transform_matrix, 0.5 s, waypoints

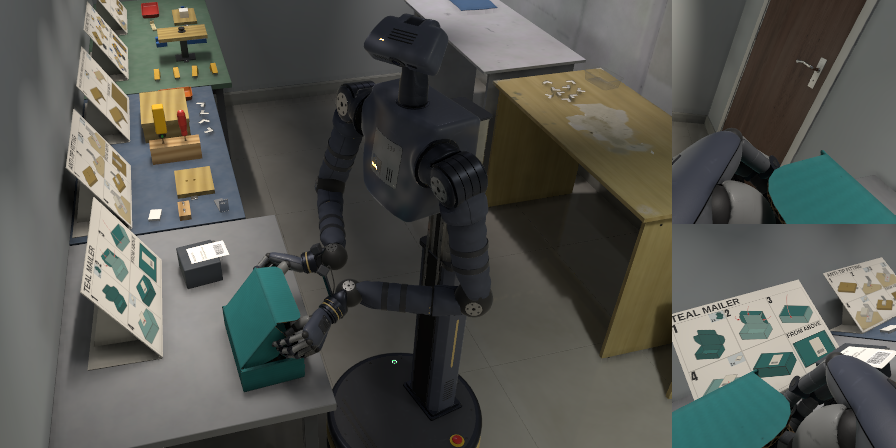R 449 -99 134, 85 17 -50, 36 -88 30, 0, tips 18 40 124, 22 58 126, 4 51 123, -12 53 121, -27 51 110. L 486 129 132, 86 -30 -42, -40 -90 -17, 0, tips 17 -38 124, 22 -53 126, 4 -50 123, -12 -50 121, -28 -49 109. Base. Camera 889 1215 1327, -37 -72 -59, -89 47 -1
right matrix: 0.388 0.356 0.850 0.449 0.436 -0.884 0.171 -0.099 0.812 0.304 -0.498 0.134; gripper: 0.000; thumb: 0.018 0.040 0.124; index: 0.022 0.058 0.126; middle: 0.004 0.051 0.123; ring: -0.012 0.053 0.121; little: -0.027 0.051 0.110
left matrix: 0.326 -0.399 0.857 0.486 -0.313 -0.901 -0.300 0.129 0.892 -0.170 -0.419 0.132; gripper: 0.000; thumb: 0.017 -0.038 0.124; index: 0.022 -0.053 0.126; middle: 0.004 -0.050 0.123; ring: -0.012 -0.050 0.121; little: -0.028 -0.049 0.109
base: 0.000 0.000 0.000

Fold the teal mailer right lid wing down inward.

right matrix: 0.371 0.370 0.852 0.447 0.454 -0.872 0.181 -0.098 0.810 0.320 -0.492 0.127; gripper: 0.008; thumb: 0.018 0.036 0.124; index: 0.022 0.064 0.127; middle: 0.004 0.057 0.125; ring: -0.012 0.059 0.120; little: -0.027 0.057 0.110
left matrix: 0.312 -0.399 0.862 0.486 -0.306 -0.901 -0.306 0.127 0.899 -0.168 -0.403 0.126; thumb: 0.014 -0.048 0.120; index: 0.020 -0.041 0.121; middle: 0.004 -0.048 0.123; ring: -0.013 -0.050 0.121
